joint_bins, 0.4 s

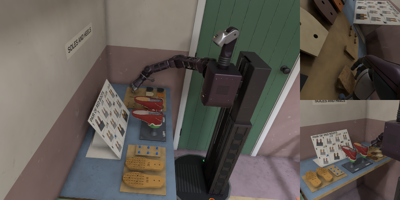R joints 64 59 -89 57 133 -36 -104, 567 -405 778, 38 -19 -91, 44 90 0, 42, tips 13 2 98, 13 76 99, 5 37 62, -8 34 55, -18 33 50. Torso joints 629. Base. Camera 416 1044 1676, 1 -83 -56, -100 -6 6

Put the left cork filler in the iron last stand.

126 121 133 111 132 120 119 132 128 128 128 128 128 128 128 128 128 128 128 128 128 128 128 128 128 128 128
